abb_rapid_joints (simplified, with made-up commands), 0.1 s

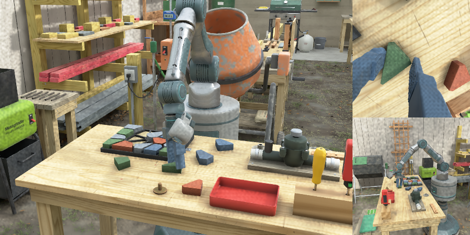R joints 9 39 99 15 33 37, 636 -64 33, 18 11 -98, 83 51 21, 45. Torso joints 132. Base. Camera 1851 46 625, -94 -9 -33, -10 100 -1
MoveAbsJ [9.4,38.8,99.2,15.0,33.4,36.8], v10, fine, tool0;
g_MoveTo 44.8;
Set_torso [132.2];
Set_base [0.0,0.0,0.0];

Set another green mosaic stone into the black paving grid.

MoveAbsJ [9.5,36.9,99.1,14.3,35.3,37.6], v100, fine, tool0;
g_MoveTo 35.4;
Set_base [-0.1,-0.2,0.0];
